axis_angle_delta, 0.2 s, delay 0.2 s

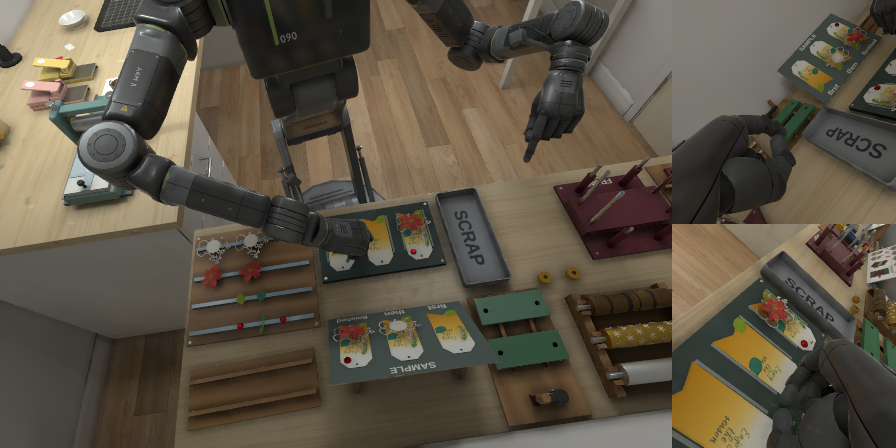R 448 -39 46, 0 0 -100, 9 100 0, 0, tips 18 36 106, 19 56 108, 7 43 71, -10 41 63, -21 39 57. L 392 384 163, 23 -16 -96, -80 54 -28, 0, tips 33 -78 94, 29 -110 122, 6 -40 64, -10 -38 59, -22 -38 55. Base. Camera 786 -104 747, -50 6 -86, 28 96 -9

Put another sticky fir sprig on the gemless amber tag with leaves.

right position: -1.6 8.2 -1.0; rotation: -0.14 0.07 -0.99 1.7; gripper: 0.0; thumb: -0.1 0.0 0.0; index: 0.0 -0.1 -0.1; middle: 0.0 0.0 0.1; ring: 0.0 -0.1 0.0; little: 0.0 0.0 0.1
left position: 0.0 0.0 -0.1; rotation: -0.99 0.13 -0.04 0.1; thumb: 0.0 0.0 0.0; index: 0.0 0.0 0.0; middle: 0.0 0.0 0.0; ring: 0.0 0.0 0.0; little: 0.0 0.0 0.0
base: 0.0 0.0 0.0
